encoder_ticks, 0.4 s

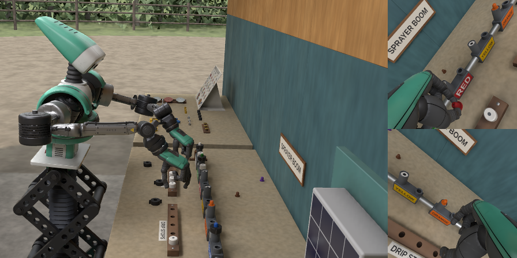R joints 65 101 -60 113 85 -52 17, 447 -447 1026, 0 1 -100, 100 0 0, 29, tips 15 16 124, 15 77 125, 6 43 74, -10 40 66, -21 39 59. L joints 77 18 -76 102 45 -79 54, 478 -90 976, 0 0 -100, -90 44 0, 2, tips 15 -35 124, 16 -58 126, 7 -45 64, -10 -41 58, -22 -41 52. Torso joints 281. Base. Camera 408 -1854 1632, 6 96 -28, 100 -5 4
2791,3194,1362,3335,3019,1451,2242,29,15,16,124,15,77,125,6,43,74,-10,40,66,-21,39,59,2920,2253,1179,3208,2554,1153,2664,2,15,-35,124,16,-58,126,7,-45,64,-10,-41,58,-22,-41,52,281,0,0,2048

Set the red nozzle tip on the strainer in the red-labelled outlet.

2791,3194,1362,3335,3019,1451,2242,29,15,16,124,15,77,125,6,44,74,-10,40,66,-21,39,59,2960,2183,1193,2983,2600,1237,2544,0,16,-43,122,17,-49,123,7,-45,64,-10,-41,58,-21,-40,53,281,0,0,2048
